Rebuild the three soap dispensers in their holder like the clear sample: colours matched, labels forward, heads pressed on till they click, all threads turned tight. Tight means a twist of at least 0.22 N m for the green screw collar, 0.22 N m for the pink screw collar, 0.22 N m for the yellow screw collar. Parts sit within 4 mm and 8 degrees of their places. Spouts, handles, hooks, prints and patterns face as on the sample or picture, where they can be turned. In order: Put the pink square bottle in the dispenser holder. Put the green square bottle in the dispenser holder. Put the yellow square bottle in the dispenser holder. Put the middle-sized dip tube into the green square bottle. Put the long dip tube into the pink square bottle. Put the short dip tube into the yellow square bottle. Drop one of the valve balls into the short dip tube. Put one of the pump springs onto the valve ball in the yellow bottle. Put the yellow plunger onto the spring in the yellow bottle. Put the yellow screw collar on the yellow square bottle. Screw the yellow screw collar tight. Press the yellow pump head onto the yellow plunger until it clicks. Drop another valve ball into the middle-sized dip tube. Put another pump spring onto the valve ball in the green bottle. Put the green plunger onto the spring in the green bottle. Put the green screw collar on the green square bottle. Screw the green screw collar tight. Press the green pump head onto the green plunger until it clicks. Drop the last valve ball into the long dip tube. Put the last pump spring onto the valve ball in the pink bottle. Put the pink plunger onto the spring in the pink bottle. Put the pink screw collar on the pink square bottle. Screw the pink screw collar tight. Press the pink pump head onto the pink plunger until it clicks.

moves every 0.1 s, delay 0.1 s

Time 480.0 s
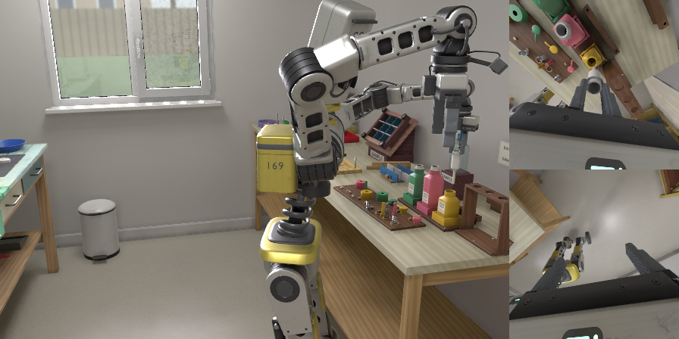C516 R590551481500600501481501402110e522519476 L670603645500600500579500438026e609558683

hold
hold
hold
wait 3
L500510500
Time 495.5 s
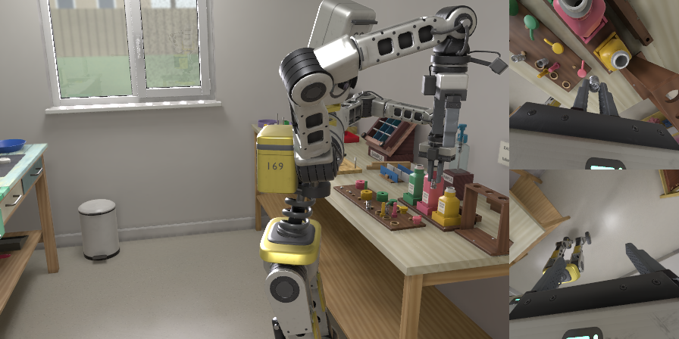C516 R590551481500600501481501402110e522519476 L657626646500600500572500430019e600567693

L534490504
L522498503
L511501502
hold
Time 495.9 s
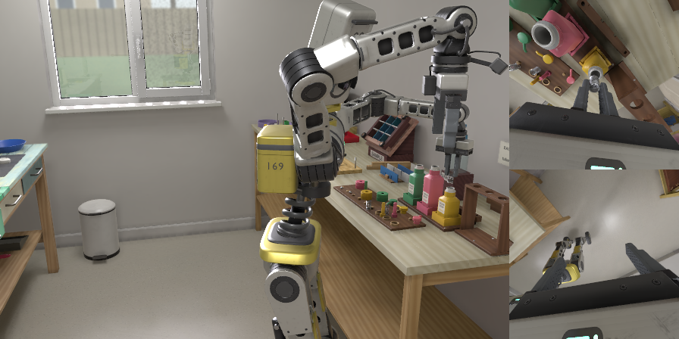C516 R590551480500600501481501402110e522519476 L669622647499600500572500430019e608565685

hold
hold
hold
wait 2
L500506500
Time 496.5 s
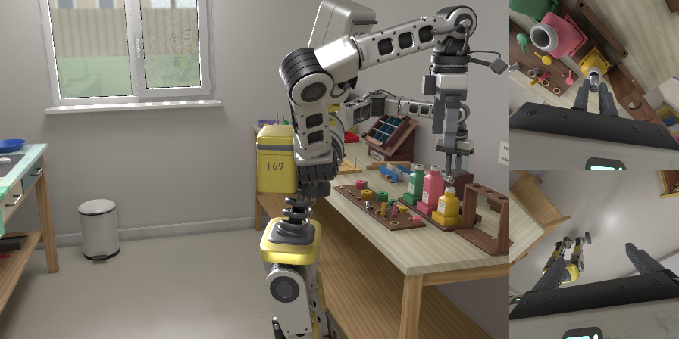C516 R590551480500600501481501402110e522519476 L670622647500600500572500430019e609565685

L500512499
L500514499
L500513500
L500513500
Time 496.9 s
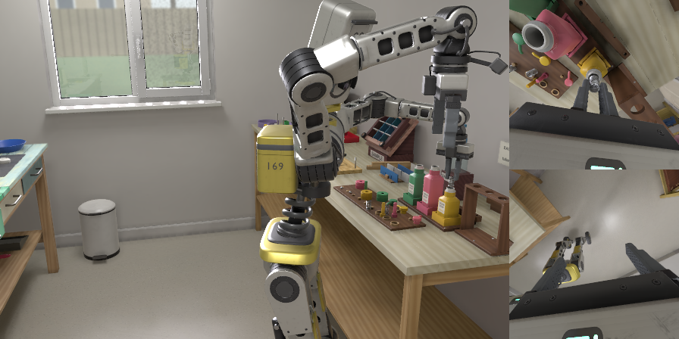C516 R590551480500600501481501402110e522519476 L670626647500600500572500430019e609566685

L499512500
L500512500
L500510501
L500506500
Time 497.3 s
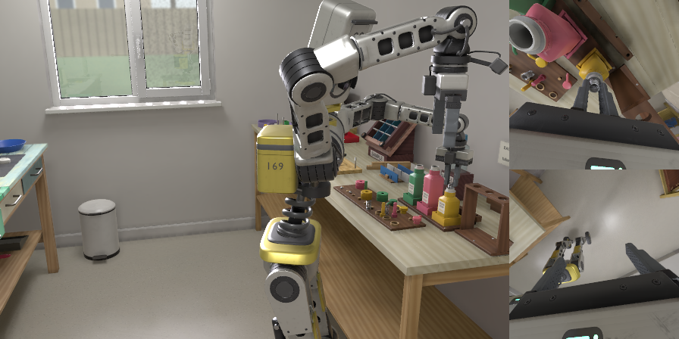C516 R590551480500600501481501402110e522519476 L670632647500600500572500430019e609568685

hold
L500500500
hold
L500500500500500500511
hold
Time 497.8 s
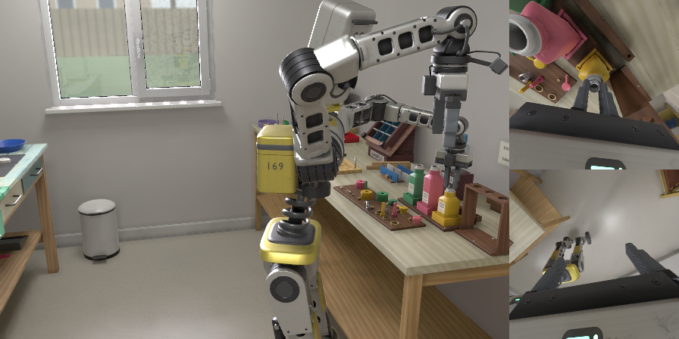C516 R590551480500600501481501402110e522519476 L670633647500600500572500430019e609569685

hold
hold
L500499500
L498493501
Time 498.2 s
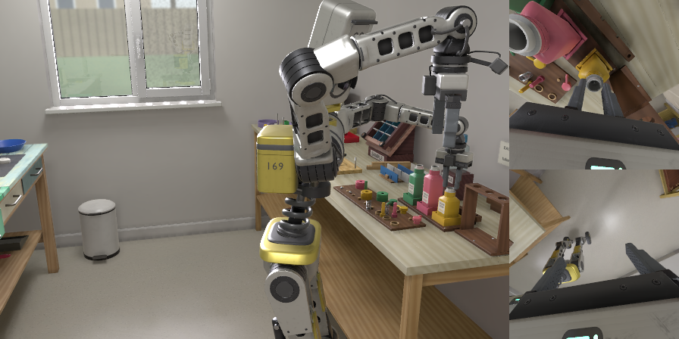C516 R590551480500600501481501402110e522519476 L670633647500600500572500430030e609569685

L493487502
L479490505
L465497509e474497523
L457505512
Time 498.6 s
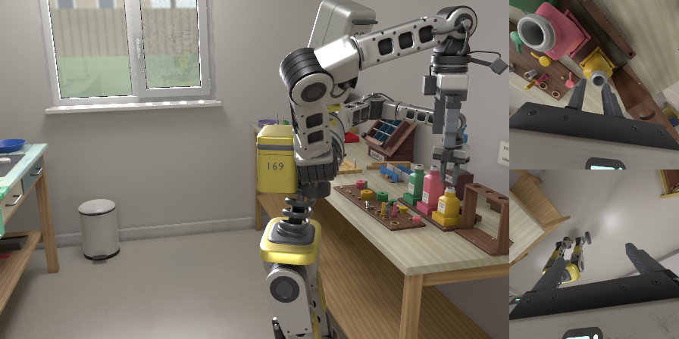C516 R590551480500600501481501402110e522519476 L666630648500600500572500430030e606568688

L454511513
L454515513
L454517512
L454519512
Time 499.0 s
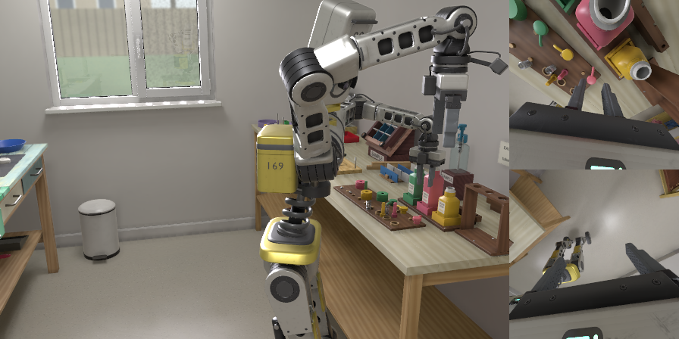C516 R590551480500600501481501402110e522519476 L646634653500600500572500430030e591570699

L455519512
L456520512
L458520511
L467516509
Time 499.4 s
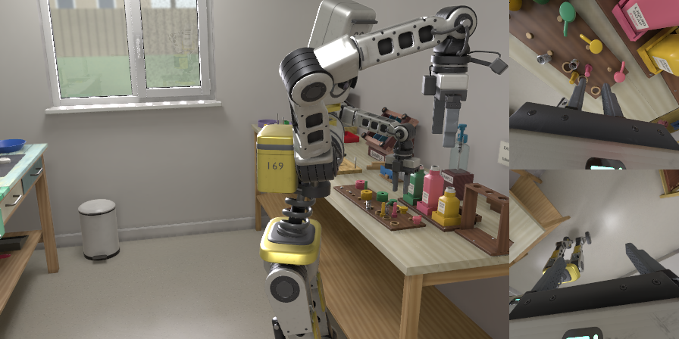C516 R590551480500600501481501402110e522519476 L627642658500600500572500430030e574575706

L478510506
L489505503
hold
hold
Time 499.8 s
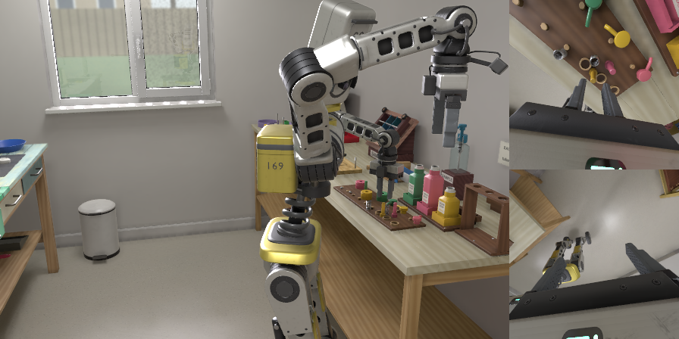C516 R590551480500600501481501402110e522519476 L616647661500600500572500430030e563576708

L500500500
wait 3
L500506500
L499513501
L499517501
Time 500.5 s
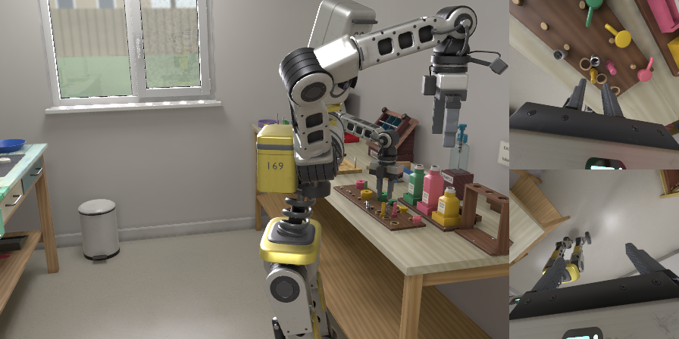C516 R590551480500600501481501402110e522519476 L616648661500600500572500430030e564576708

L500517500
L500514500
L500509500
L500504500
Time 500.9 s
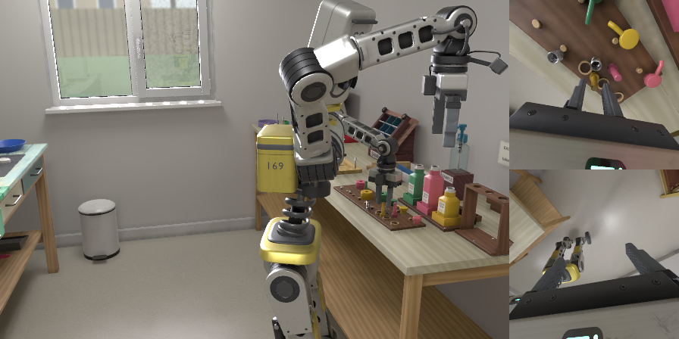C516 R590551480500600501481501402110e522519476 L616655661500600500572500430030e566576707

hold
hold
L500500500500500500479
hold
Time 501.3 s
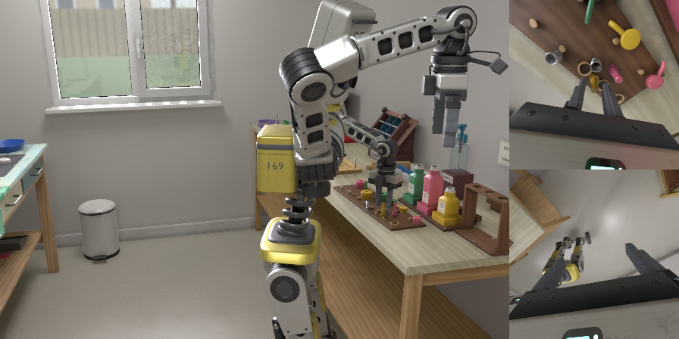C516 R590551480500600501481501402110e522519476 L616656661500600500572500430030e566576707

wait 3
L500500500500500500497
L500500500500500500497
L500500500500500500497
L500500500500500500497
L500499500500500500497
L500491500500500500497
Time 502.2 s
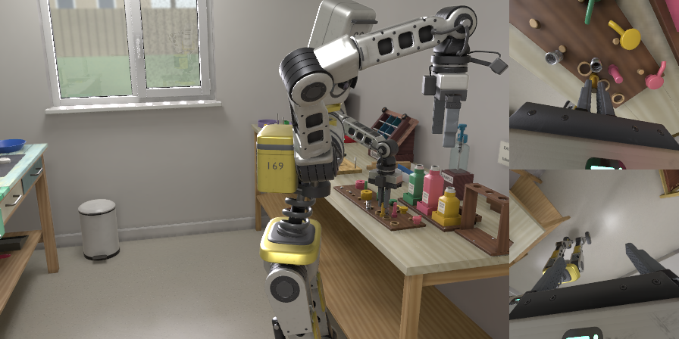C516 R590551480500600501481501402110e522519476 L616656661500600500572500430011e566576707

L501481499500500500497
L506468498500500500497
L512459497500500500497
L521458494500500500497
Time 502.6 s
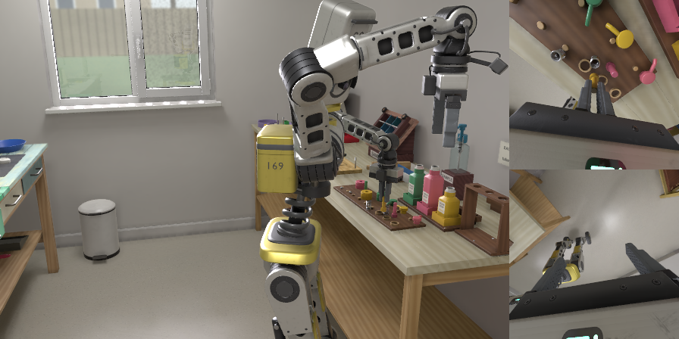C516 R590551481500600501481501402110e522519476 L617648661500600500572500430011e565576708

L530463492500500500497
L537468490500500500497
L541473489500500500497
Re499500500 L543478489500500500497e541485485
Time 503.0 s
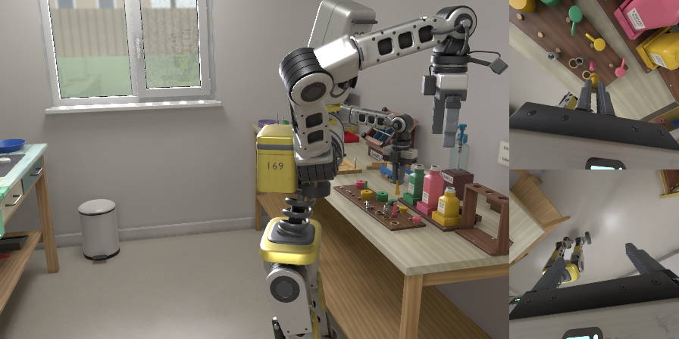C516 R590551480500600501481501402110e522519476 L629631658500600500572500430011e575574706

L545482488500500500497
L547484488500500500497
L547488487500500500497
L547490488500500499497
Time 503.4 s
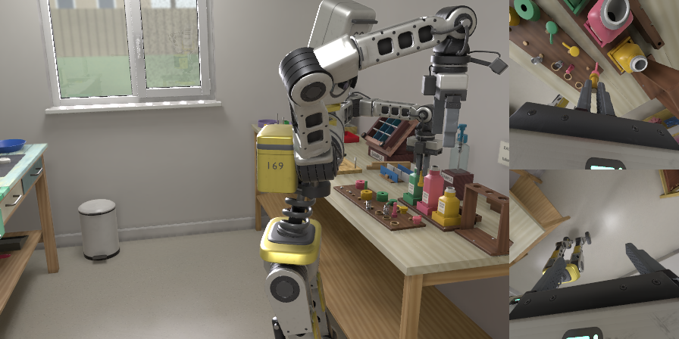C516 R590551480500600501481501402110e522519476 L648623653499600500572500430011e592568698

L544493489500500499497
L535495491500500499497
L525498493500500500497
L512500497500500500497
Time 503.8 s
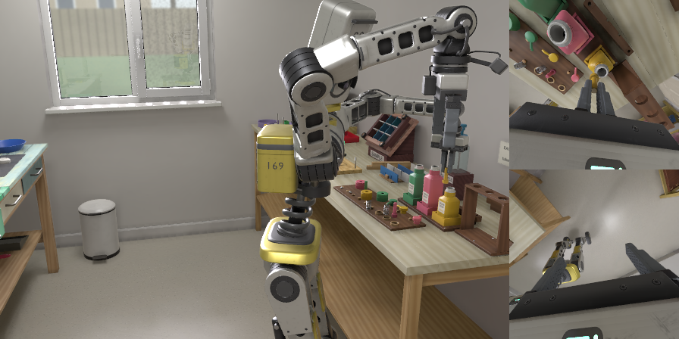C516 R590551480500600501481501402110e522519476 L667619648500600500572500430011e606565687

L504500500500500499497
L500500501500500499497
L499500500500500499497
L500500500500500500497
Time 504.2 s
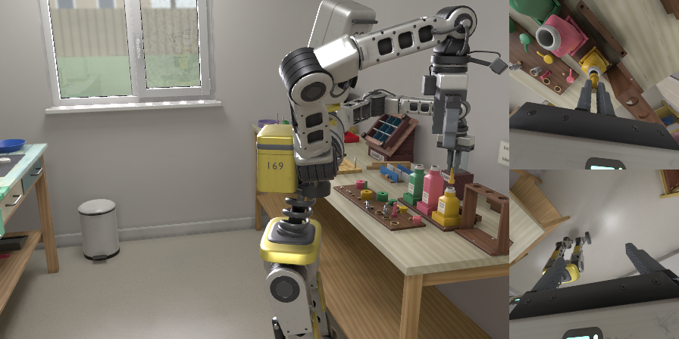C516 R590551481500600501481501402110e522519476 L670619647500600500572500430011e608565685

L500500500500500500497
L500500500500500500497
L500500500500500500497
L500500500500500500497
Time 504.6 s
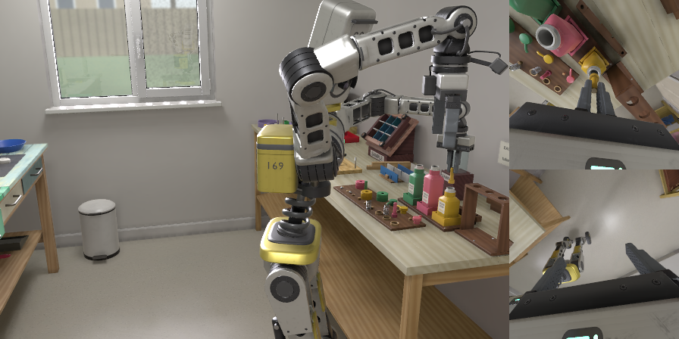C516 R590551480500600501481501402110e522519476 L670619647500600500572500430011e608565685

L500500500500500500497
L500501500500500500497
L500507500500500500497
L499514500500500500497
L499517500500500500497
L500516500501500500497
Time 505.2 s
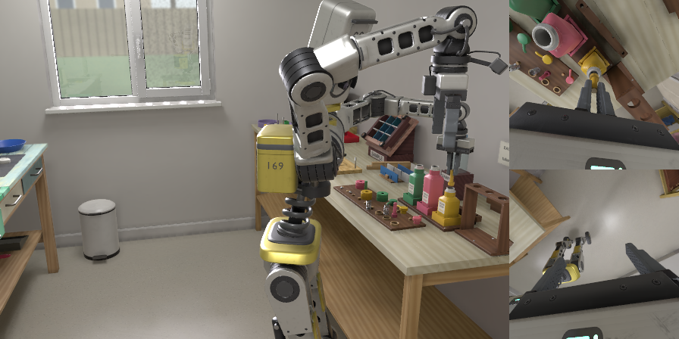C516 R590551480500600501481501402110e522519476 L670622647500600500572500430011e608566685

L500515500500500500497
L500516501500500500497e500501500
L500516501500500500497
L500513500500500500497
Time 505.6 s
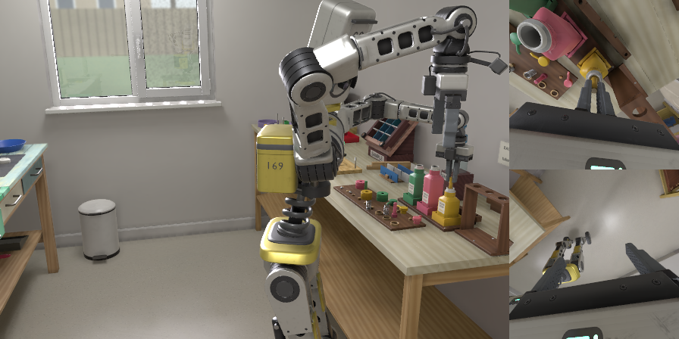C516 R590551480500600501481501402110e522519476 L670628647500600500572500430011e609567685

L500506500
L500502501500500501500
L500501501
hold
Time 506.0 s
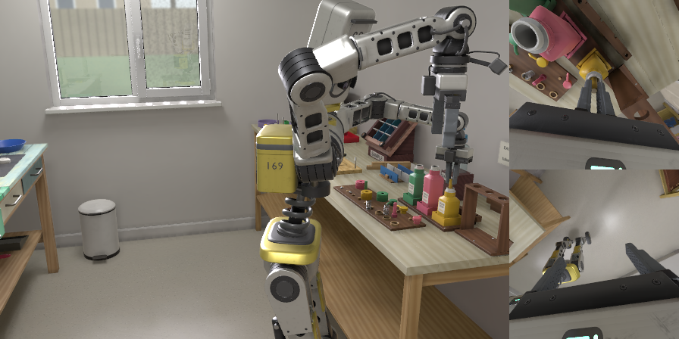C516 R590551480500600501481501402110e522519476 L670629647501600500572500430011e609567685

hold
L500501500500500500540
L500501500500500501540
L500500500500500500533
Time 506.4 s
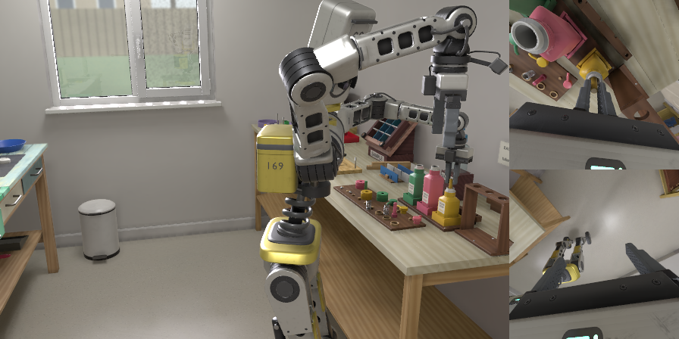C516 R590551480500600501481501402110e522519476 L670630647500600500572500430029e609567685

L500499500500500500500
hold
hold
L500495500
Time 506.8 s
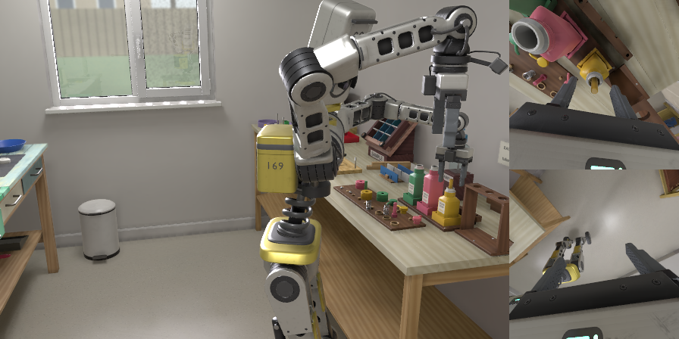C516 R590551480500600501481501402110e522519476 L670630647500600500572500430062e609567685

L500486500500499500500
L493481504500495500500
L482484511500487500500
L470491519500480500500
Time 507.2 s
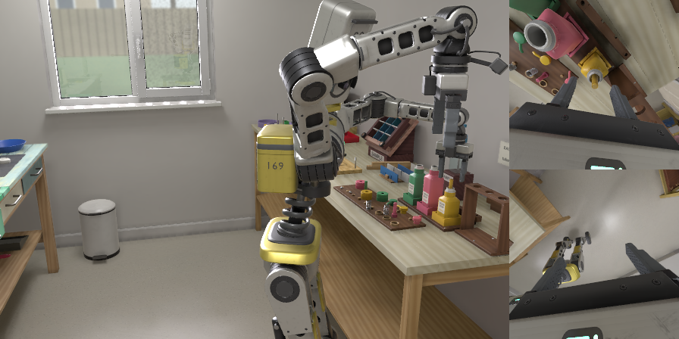C516 R590551480500600501481501402110e522519476 L669625647500600500574500433062e608566686

L461499526500474500500
L457506531500471500500
L457510533500470500500
L459513534500470501500
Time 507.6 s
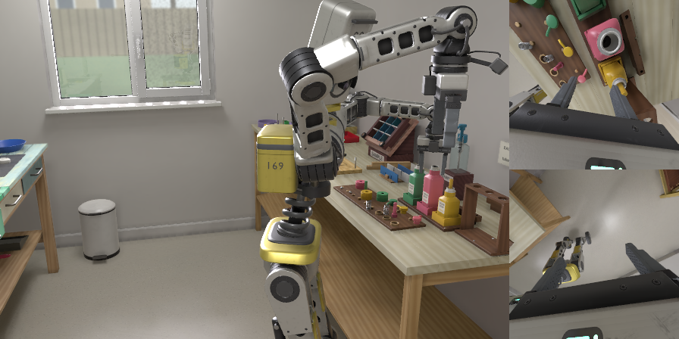C516 R590551480500600501481501402110e522519476 L653624658501600500593500463062e593568698

L461515536500470501500
L463516537500470501500
L465517539500470500500
L468518540500470500500e453513506
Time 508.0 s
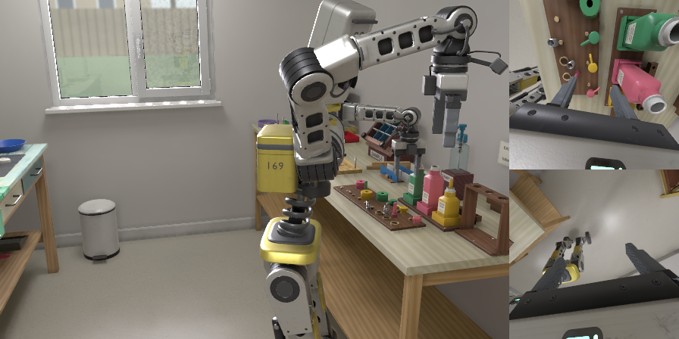C516 R590551480500600501481501402110e522519476 L636630673500600500600500508062e572574706

L470519541500470501500e456513503
L472520541500471501500e460512500
L474522542500471500500e464508498
L476525542500471500500e471506497
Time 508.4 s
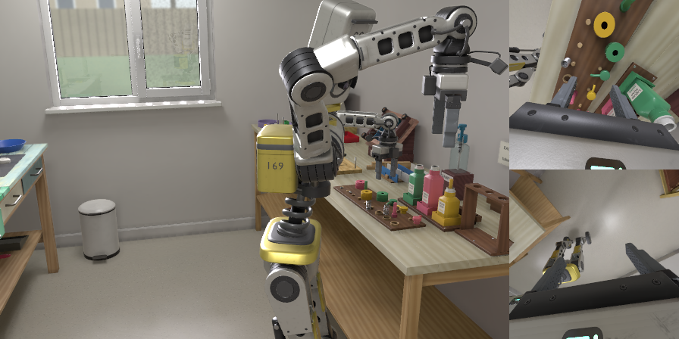C516 R590551480500600501481501402110e522519476 L623638691500600500586500551062e553580708

L479527542501471500500e478507496
L484526535501474500500
L490523523500481500500
L495517512500488500500
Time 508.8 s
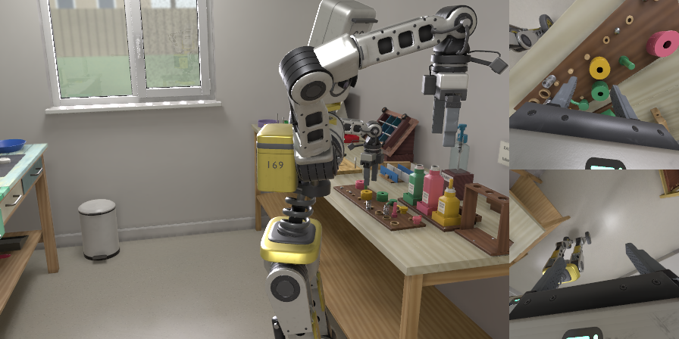C516 R590551481500600501481501402110e522518476 L614649708500600500558500582062e542582707

L498507504
hold
hold
hold
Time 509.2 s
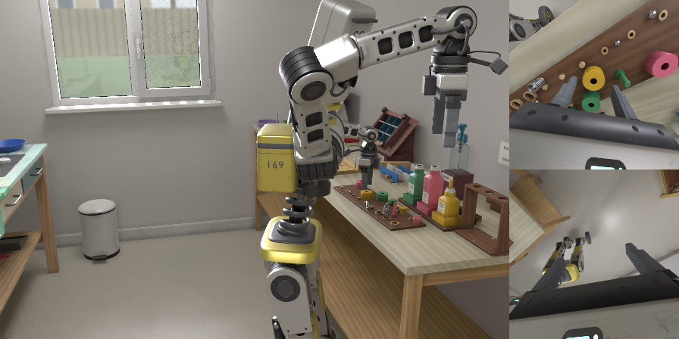C516 R590551480500600501481501402110e522518476 L612653711500600500548500587062e542583706

hold
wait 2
L501507500
L501513499
L500518500
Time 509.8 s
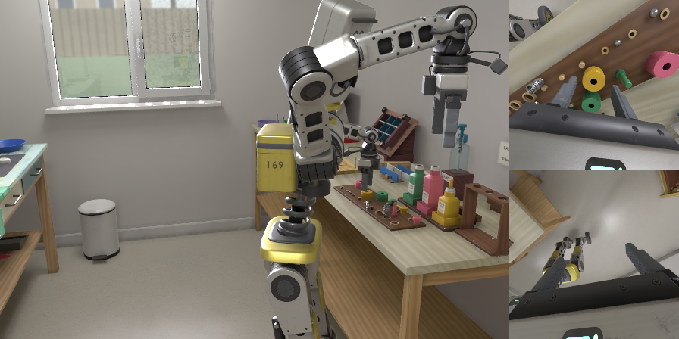C516 R590551480500600501481501402110e522518476 L612655711500600500549500587062e542582706

L500519500
L500515500
L500509500e502504500
L500504500
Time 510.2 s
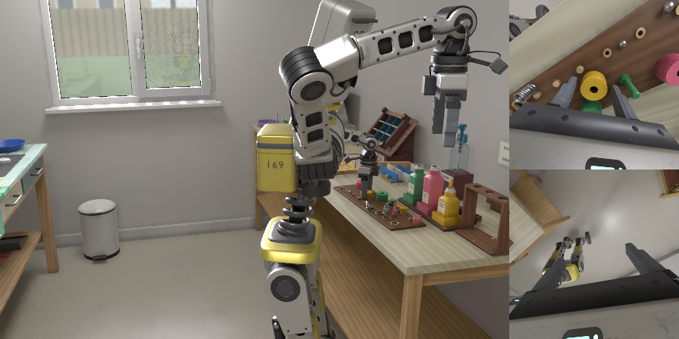C516 R590551480500600501481501402110e522518476 L612662711500600500549500587062e545582707

hold
hold
hold
L500500500500500501480
hold
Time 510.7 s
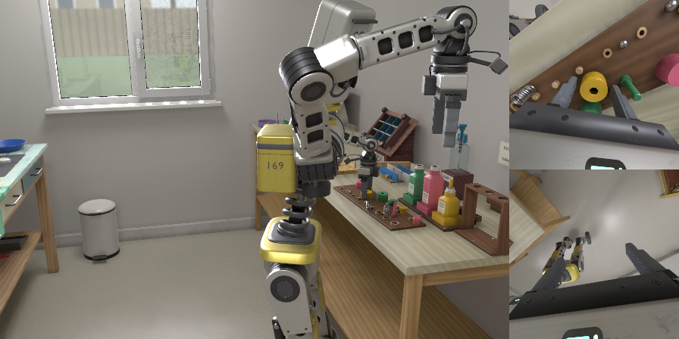C516 R590551480500600501481501402110e522518476 L612663711500600500549500587062e544583707

hold
L500500500500500500496
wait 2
L500490499500497500500
L501479497500493500500
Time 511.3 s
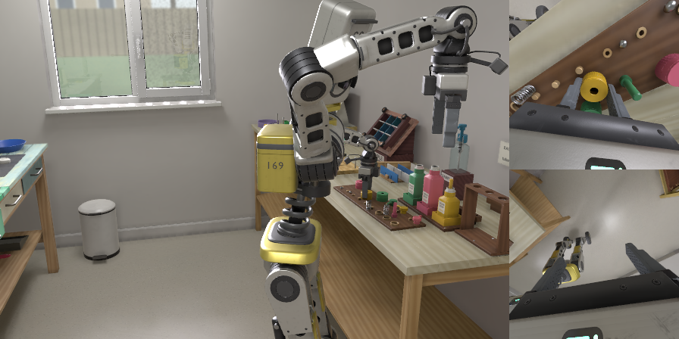C516 R590551481500600501481501402110e522518476 L612662711499600500548500588045e545583707

L505470489500482500500
L509466479500471500500e501501500
L514467471500466500500e508502501
L517471467500464500500e516500502
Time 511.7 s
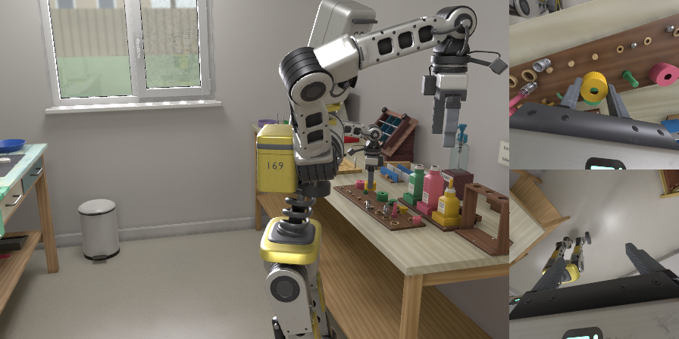C516 R590551480500600501481501402110e522518476 L615649705500600500518500598045e544583707

L519474464500464500500e521495503
L521476463500464500500e526493503
L523478464500463500500e531492502
L525480465499463500500e535491500
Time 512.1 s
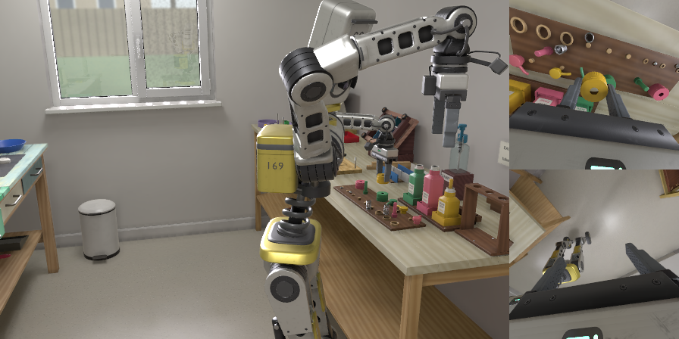C516 R590551480500600501481501402110e522519476 L624638689500600500466500594045e552581708

L527481465499464500500
L528482465500464500500
L529483466500463500500
L531484467499463500500
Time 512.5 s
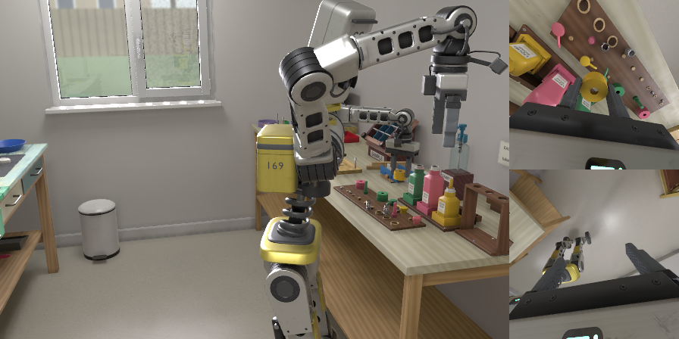C516 R590551481500600501481501402110e522518476 L635630674500600500422500563045e569576707

L532485468499463500500
L534485470500464500500
L535486471500464500500
L536488471500464499500e539483476
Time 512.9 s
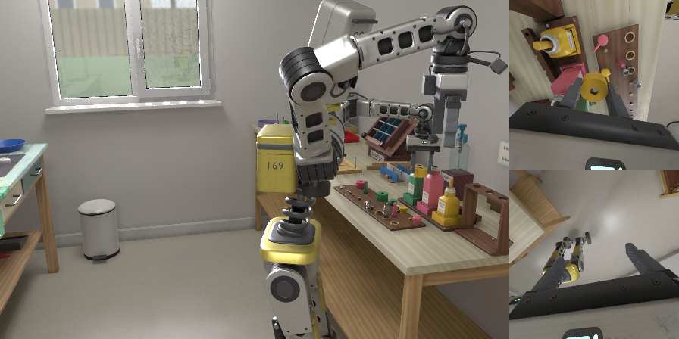C516 R590551481500600501481501402110e522518476 L650623661499600500401500514045e587569701

L538490473500464499500e537482473
L538491475500465499500
L531497481500472500500
L522501487500480500500
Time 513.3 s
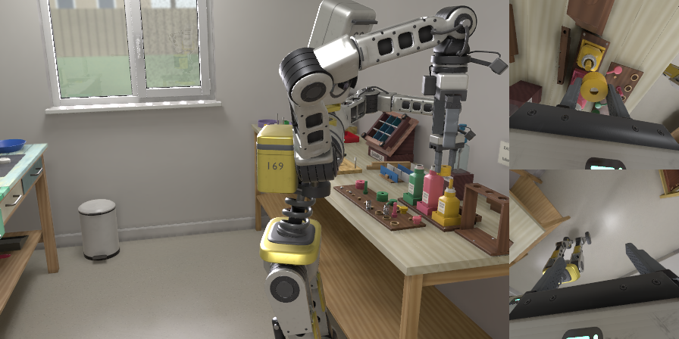C516 R590551480500600501481501402110e522519476 L666619649500600500407500462045e603562690

L511502494500489499500
hold
hold
hold
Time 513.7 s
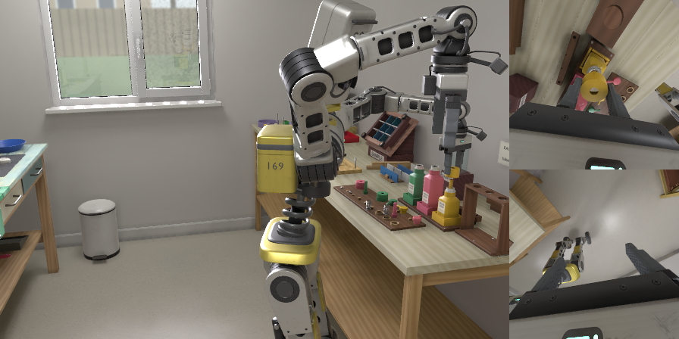C516 R590551480500600501481501402110e522519476 L670620647501600500413501450045e608561685

hold
L500500500
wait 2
L500508500
L500517500500500501500
L500522500
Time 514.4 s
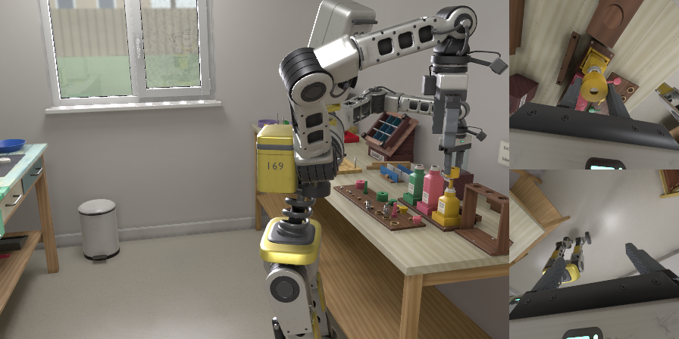C516 R590551480500600501481501402110e522519476 L670621647501600500413501450045e608562685

L500522500
L500520500
L500517500
L500514500
